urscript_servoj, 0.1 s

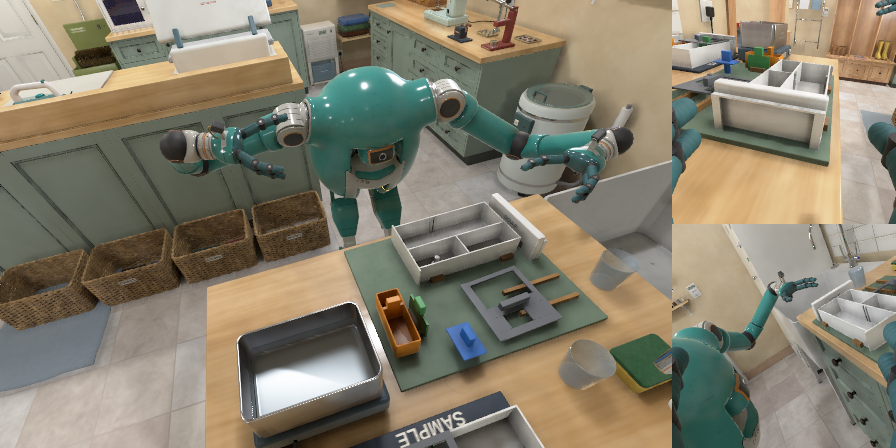R joints 2 72 60 122 -20 68 -115, 320 -271 238, 17 98 -7, 89 -19 -41, 126, tips 0 -75 146, 12 74 147, -12 74 147. L joints 28 55 36 99 -48 82 -145, 462 343 101, 34 -94 -7, -94 -34 2, 116, tips 0 67 146, 12 -66 147, -12 -66 147. Torso joints 369. Base. Camera 982 -225 598, -72 6 -69, 18 98 -10
servoj([0.0270, 1.2578, 1.0497, 2.1302, -0.3422, 1.1948, -1.9988]) # right
rq_move(0) # right
set_thumb([0.000, -0.075, 0.146]) # right
set_index([0.012, 0.074, 0.147]) # right
set_middle([-0.012, 0.074, 0.147]) # right
servoj([0.4810, 0.9633, 0.6317, 1.7304, -0.8465, 1.4258, -2.5266]) # left
rq_move(21) # left
set_thumb([0.000, 0.067, 0.146]) # left
set_index([0.012, -0.066, 0.147]) # left
set_middle([-0.012, -0.066, 0.147]) # left
set_torso([0.369])
set_base([0.000, 0.000, 0.0000])

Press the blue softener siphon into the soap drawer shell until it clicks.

servoj([0.0273, 1.2580, 1.0487, 2.1292, -0.3421, 1.1950, -1.9995]) # right
servoj([0.5755, 0.9909, 0.5540, 1.6822, -0.8698, 1.3951, -2.5147]) # left
rq_move(54) # left
set_thumb([0.000, 0.059, 0.146]) # left
set_index([0.012, -0.055, 0.147]) # left
set_middle([-0.012, -0.055, 0.147]) # left
